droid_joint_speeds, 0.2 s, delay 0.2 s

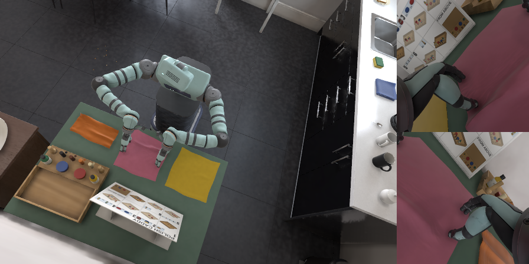R joints 109 64 -69 109 90 -96 102, 639 -126 813, 2 0 -100, 100 0 2, 52, tips 13 7 105, 18 71 105, 4 72 105. L joints 112 57 -71 107 91 -99 108, 638 86 812, 2 0 -100, -100 -1 -2, 56, tips 13 -4 104, 18 -72 105, 3 -72 105. Torso joints 49. Base. Camera 1072 216 2214, -45 1 -89, -35 92 19

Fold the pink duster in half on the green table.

[-0.01, -0.02, 0.00, -0.05, -0.02, 0.02, -0.04, 0.59, 0.002, 0.027, 0.000, 0.000, -0.013, 0.000, 0.000, -0.013, 0.000, 0.00, -0.02, 0.01, -0.06, 0.00, 0.02, -0.05, 0.35, 0.000, -0.006, 0.000, 0.000, 0.000, 0.000, 0.000, 0.000, 0.000, 0.000, 0.000, 0.000, 0.00]
